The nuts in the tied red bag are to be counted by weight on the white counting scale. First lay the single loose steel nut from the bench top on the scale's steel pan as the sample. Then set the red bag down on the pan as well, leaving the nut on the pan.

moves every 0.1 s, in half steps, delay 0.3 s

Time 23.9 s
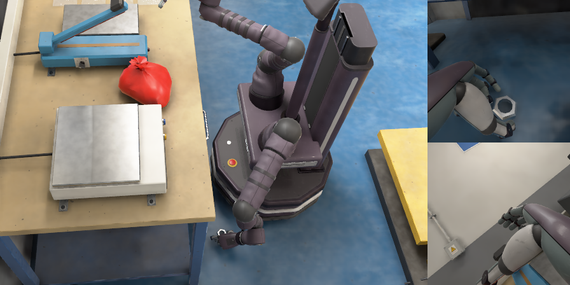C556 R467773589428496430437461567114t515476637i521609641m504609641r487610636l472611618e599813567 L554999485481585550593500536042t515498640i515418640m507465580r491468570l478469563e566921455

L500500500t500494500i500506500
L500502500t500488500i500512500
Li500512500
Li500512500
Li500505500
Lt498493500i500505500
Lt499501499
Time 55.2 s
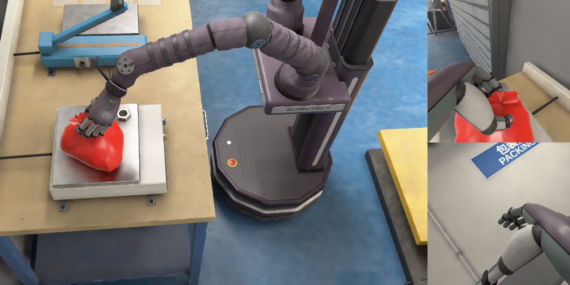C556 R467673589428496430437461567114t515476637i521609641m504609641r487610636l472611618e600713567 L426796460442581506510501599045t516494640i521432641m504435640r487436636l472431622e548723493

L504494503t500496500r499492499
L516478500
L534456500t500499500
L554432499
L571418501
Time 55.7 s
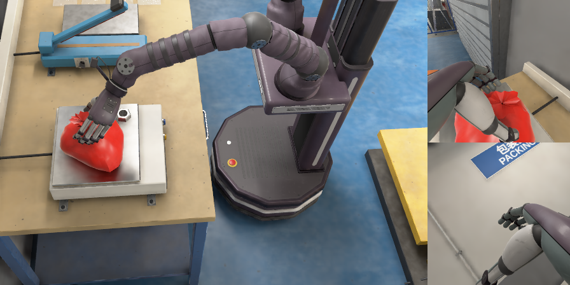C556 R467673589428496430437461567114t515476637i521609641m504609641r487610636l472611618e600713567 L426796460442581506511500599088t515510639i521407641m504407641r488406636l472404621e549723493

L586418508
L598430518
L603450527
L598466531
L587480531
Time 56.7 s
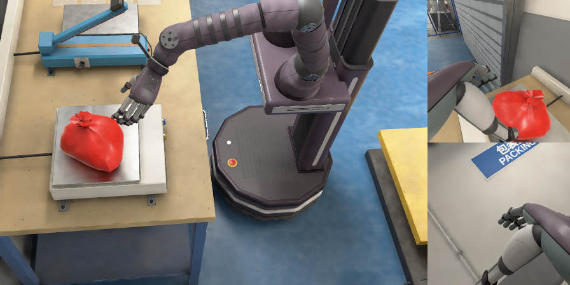C556 R467673589428496430437461567114t515476637i521609641m504609641r487610636l472611618e600713567 L459775467442581506510501599088t515509639i521407641m504407640r487406636l472403621e581704493

hold
hold
hold
hold
hold
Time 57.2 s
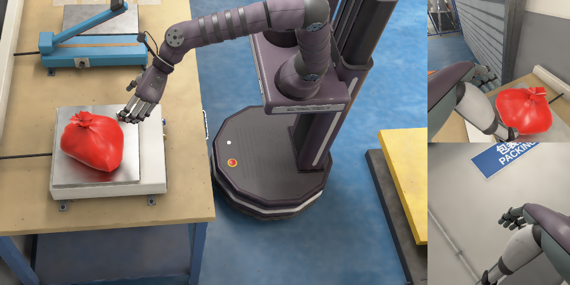C556 R467673589428496430437461567114t515476637i521609641m504609641r487610636l472611618e600713567 L459776467442581506510500599088t515509639i521407641m504407640r487406636l472403621e582704493

hold
hold
hold
hold
hold
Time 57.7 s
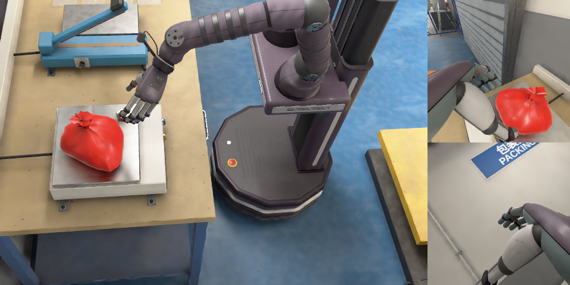C556 R467673589428496430437461567114t515476637i521609641m504609641r487610636l472611618e600713567 L459776467442581506510500599088t515509639i521407641m504407640r487406636l472403621e582704493

hold
hold
hold
hold
hold
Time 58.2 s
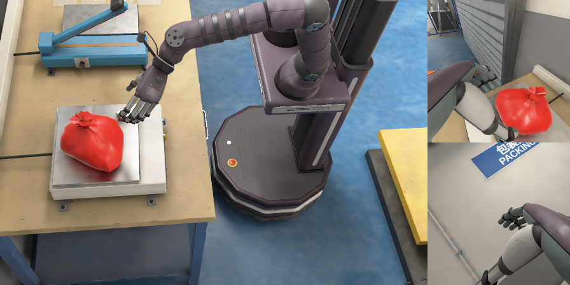C556 R467673589428496430437461567114t515476637i521609641m504609641r487610636l472611618e600713567 L459776467442581506510500599088t515509639i521407641m504407640r487406636l472403621e582704493

done
